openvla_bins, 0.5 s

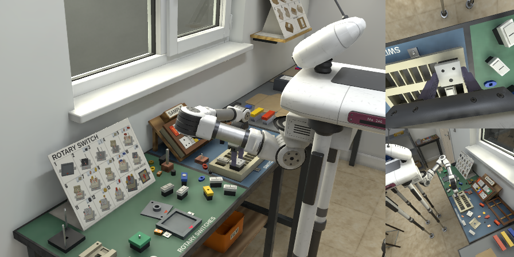R 196 141 1841, -2 91 42, -55 34 -77, 53. Base. Camera 971, 3 -91 -42

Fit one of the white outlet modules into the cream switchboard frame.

127 144 136 128 128 128 100 128 128 128
